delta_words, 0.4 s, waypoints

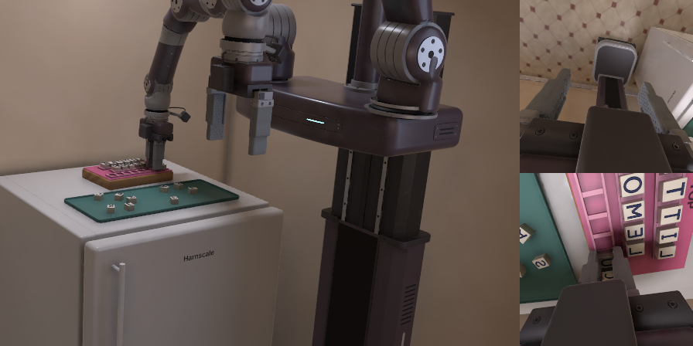R -253 505 1907, 0 100 0, -70 -1 72, 20. L -18 234 1071, 0 100 0, -65 0 76, 94. Base. Camera 554, 2 26 97, 100 -8 0

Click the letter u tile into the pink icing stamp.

R down 4 tipaway 0 close 20 L left 1 away 1 B500500500
